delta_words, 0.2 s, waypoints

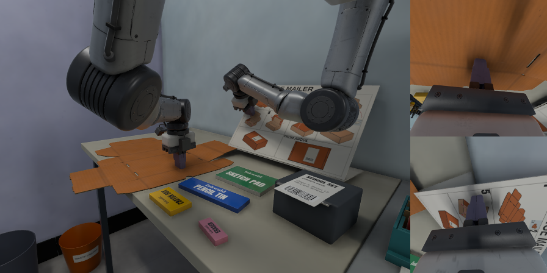R 182 96 853, 40 74 54, 59 -66 46, 0. L -79 244 644, 3 100 3, 80 -4 59, 0. Base. Camera 260, 0 23 97, 100 -1 0

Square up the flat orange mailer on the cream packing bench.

R down 2 near 4 open 5 L right 2 down 1 near 3 tipaway 0 open 5 B500500500
